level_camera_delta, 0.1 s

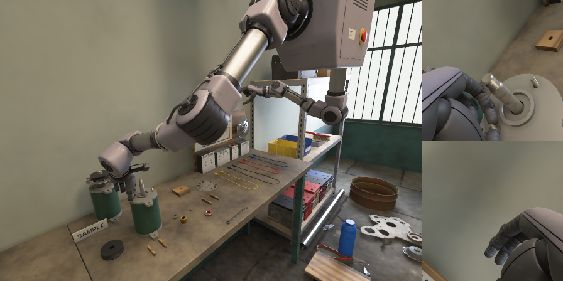R 180 128 1268, -68 65 35, -57 -76 30, 36, tips 15 22 124, 23 73 126, 5 73 125, -11 40 66, -27 38 59. L -314 403 661, 0 100 -1, 33 -1 -94, 0, tips 15 -36 108, 22 -55 109, 5 -44 69, -12 -41 61, -27 -39 55. Base. Camera 556, -2 29 96, 100 6 0

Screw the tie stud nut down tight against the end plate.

R500500500500500500501t500500500i500500500r500500499l500500500 L500501501501504500500m500500500r500500500l500501500 B500500500
